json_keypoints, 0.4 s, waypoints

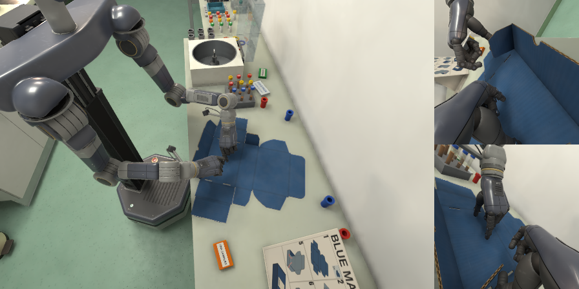R 484 -86 61, 22 20 -95, 71 64 30, 27, tips 16 18 106, 16 76 108, 6 44 74, -10 40 66, -21 39 60. L 512 47 16, 23 1 -97, -4 100 0, 52, tips 11 -1 125, 13 -93 126, 6 -44 73, -10 -40 65, -22 -40 59. Base. Camera 604 -476 838, -15 55 -82, 97 26 0
{"right": {"points": [457.1, -110.3, 175.4, 467.0, -101.4, 53.9, 500.5, -71.4, 67.9], "thumb": [16.3, 17.7, 106.3], "index": [16.3, 76.1, 107.6], "middle": [6.3, 43.7, 74.3], "ring": [-9.8, 40.1, 66.1], "little": [-21.4, 39.1, 59.9]}, "left": {"points": [484.8, 46.2, 133.1, 510.9, 83.2, 16.2, 514.1, 11.1, 16.4], "thumb": [11.4, -1.1, 125.1], "index": [12.7, -93.0, 126.4], "middle": [6.1, -43.6, 72.6], "ring": [-9.9, -40.4, 65.1], "little": [-21.6, -39.6, 58.7]}, "base": [0.0, 0.0, 0.000]}

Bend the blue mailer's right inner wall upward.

{"right": {"points": [466.2, -199.5, 174.3, 478.9, -182.6, 53.9, 505.5, -147.4, 70.9], "thumb": [16.0, 17.6, 105.7], "index": [15.5, 75.9, 107.8], "middle": [6.3, 43.7, 74.4], "ring": [-9.8, 40.1, 66.2], "little": [-21.0, 39.1, 59.8]}, "left": {"points": [486.1, 48.2, 116.0, 509.5, 89.2, -1.3, 512.7, 9.8, -1.5], "thumb": [14.4, 4.1, 124.3], "index": [14.7, -98.0, 125.4], "middle": [6.1, -43.6, 72.7], "ring": [-9.9, -40.4, 65.2], "little": [-21.5, -39.6, 59.0]}}
